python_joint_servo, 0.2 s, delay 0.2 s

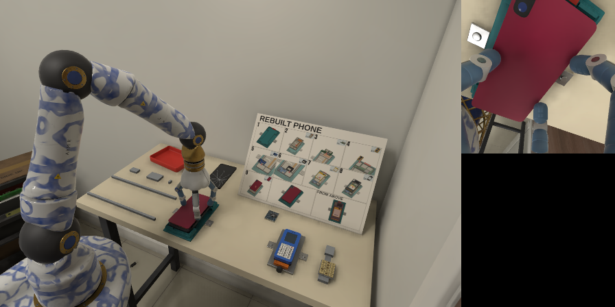R joints 5 17 -29 119 10 46 59, 386 -197 870, -1 -1 -100, -17 -99 1, 75, tips 0 -50 147, 36 24 146, -36 24 146. Torso joints 448. Base. Camera -260 -488 1479, 83 24 -51, 28 -96 2
arm.servo_j([0.090, 0.303, -0.506, 2.081, 0.183, 0.801, 1.035])
arm.gripper.move(0.075)
arm.move_thumb(0.000, -0.050, 0.147)
arm.move_index(0.036, 0.024, 0.146)
arm.move_middle(-0.036, 0.024, 0.146)
torso.move(0.448)
base.move(0.000, 0.000, 0.000)

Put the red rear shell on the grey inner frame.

arm.servo_j([0.093, 0.316, -0.501, 2.083, 0.192, 0.786, 1.030])
arm.gripper.move(0.060)
arm.move_thumb(0.000, -0.043, 0.146)
arm.move_index(0.033, 0.019, 0.146)
arm.move_middle(-0.032, 0.019, 0.145)
